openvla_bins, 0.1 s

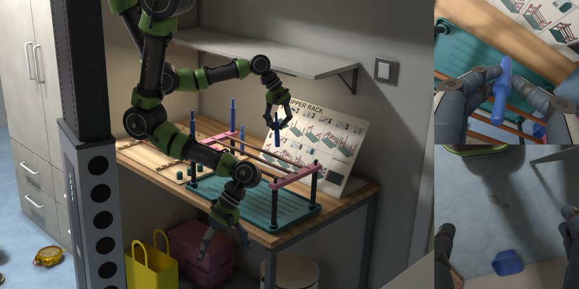R 20 303 1657, 0 92 39, 89 -18 42, 126, tips 0 -75 146, 12 74 147, -12 74 147. L 222 -70 2109, 3 91 42, 93 13 -35, 8, tips 0 12 144, 12 -13 146, -12 -13 146. Base. Camera 1007, 0 -92 -39

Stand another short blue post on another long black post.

128 128 128 128 128 128 255 128 128 128 128 128 128 128 128 128 137 130 111 128 132 130 0 128 128 128 128 128 128 128 128 128 128 128 128
